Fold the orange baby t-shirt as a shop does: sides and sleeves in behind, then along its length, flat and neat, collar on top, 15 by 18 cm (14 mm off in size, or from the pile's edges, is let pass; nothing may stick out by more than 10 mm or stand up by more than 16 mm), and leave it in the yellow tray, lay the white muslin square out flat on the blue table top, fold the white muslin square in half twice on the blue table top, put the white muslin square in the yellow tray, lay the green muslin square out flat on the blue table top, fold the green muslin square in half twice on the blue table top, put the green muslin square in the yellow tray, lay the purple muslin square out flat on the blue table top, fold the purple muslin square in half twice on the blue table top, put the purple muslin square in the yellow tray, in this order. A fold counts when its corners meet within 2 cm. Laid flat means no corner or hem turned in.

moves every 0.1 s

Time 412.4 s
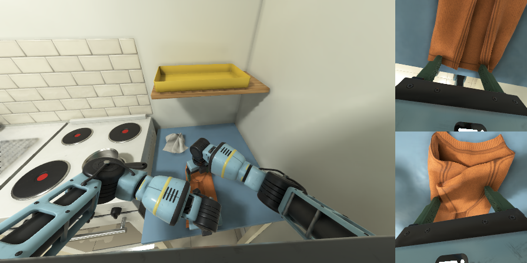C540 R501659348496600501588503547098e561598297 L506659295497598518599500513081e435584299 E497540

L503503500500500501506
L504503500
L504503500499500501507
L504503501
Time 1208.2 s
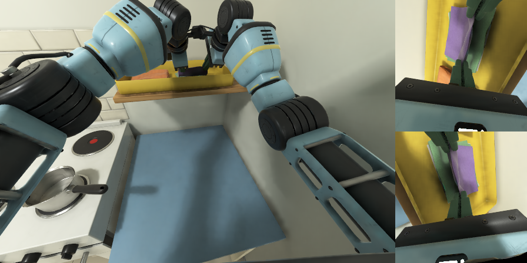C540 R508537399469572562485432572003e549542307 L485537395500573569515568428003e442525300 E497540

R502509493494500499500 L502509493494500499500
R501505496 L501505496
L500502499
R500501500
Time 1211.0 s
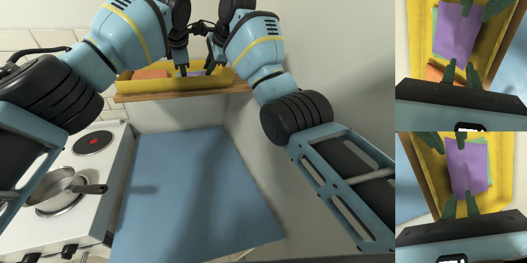C540 R510537391472583549483446582021e549538307 L487537388503583555517554418023e445522299 E497540

R500491496 L501491497499500500500
R501490497500500500505 L501489496
R501487497503500501500 L501487496503500501500
R501486496506500501500 L501486496506500501503e486494499
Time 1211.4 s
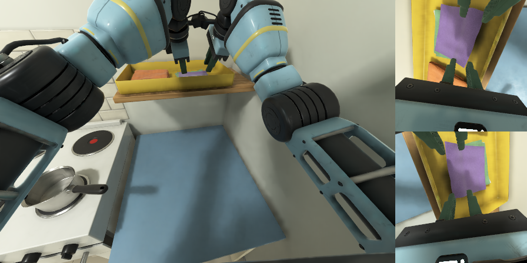C540 R510533390472583549483446582026e549535307 L487534386503583555517554417023e445520298 E497540

R501486496508500501500 L500486496508500502500
R501484495509500502500 L501484495509500502500
R501486495509500502500 L501485495510500502500
R502486495510500502500 L501485495510500502500
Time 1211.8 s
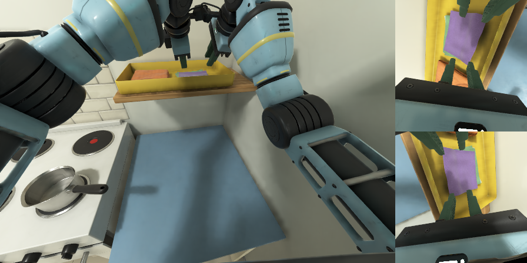C540 R510527388470576558484436575026e551542308 L487527384501576565515564425026e438518298 E497540

R501486495510500502500 L501486494509500502500
R501487494509500502500 L501487494509500502500
R501488494509500502500 L502488495509500502500
R501490495509500502500 L501489495509500501500
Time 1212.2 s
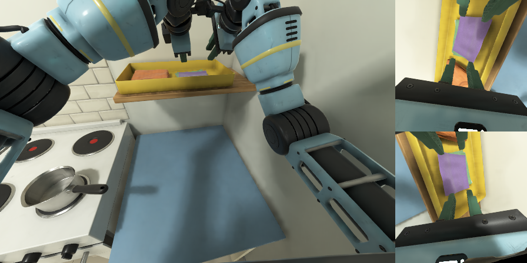C540 R511521385468564570487424564026e554548308 L488521382498565576513576436026e433517297 E497540

R501490496508500502500e500511500 L502491495508500501500
R501491496506500502500 L501492495507500501500
R500495497504500501500 L501495497
hold
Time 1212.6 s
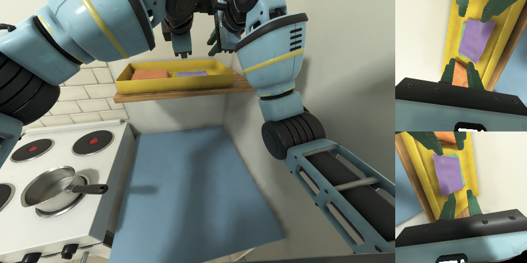C540 R511517383467557575488418556026e554552308 L488517380498557582512582444026e430517297 E497540

hold
hold
L499503502499500500496
L498506504497500500490
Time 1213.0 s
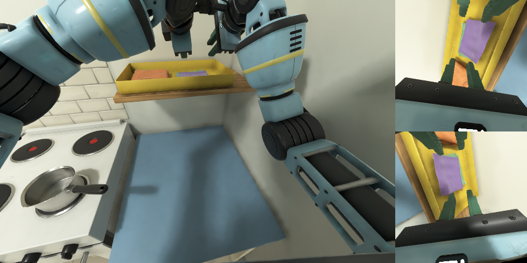C540 R511518383467556576488418556026e554552308 L488518380498557582512581443022e430517297 E497540

L497509507496499500500
L497511508495499500495
L497512508494499500500
L496512509494499500497
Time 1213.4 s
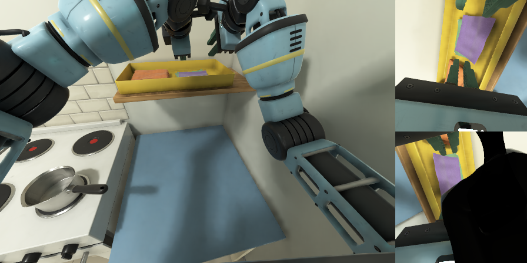C540 R511518383467556576488418556026e554552308 L487522383497563577513577437011e433518297 E497540

L496513509494498500500
L497515509494498500500
L497515510493499500500
L497515511493499500493
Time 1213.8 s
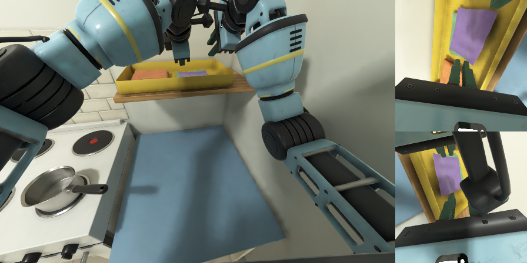C540 R511518383467556576488418556026e554552308 L485528387495571571514571431007e438520298 E497540

L497515511494498500500
L498516510494498500500
L498515509494499501500
L498513508495499501500
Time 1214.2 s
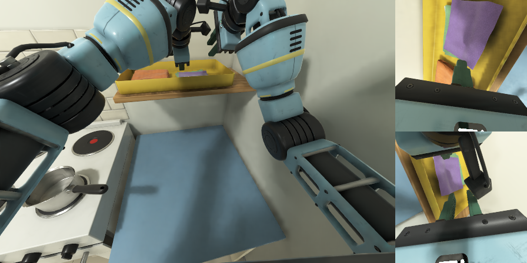C540 R511518383467556576488418556026e554552308 L484535392493577563515564424000e447521298 E497540

L498511506
L499510504499500500500
L498509502
L500508501
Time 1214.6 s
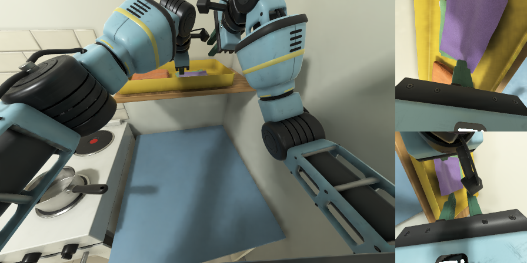C540 R511518383467556576488418556026e554552308 L484539394493579561516561423000e450523298 E497540

L500506501
L500505501
L500504501
L500503500
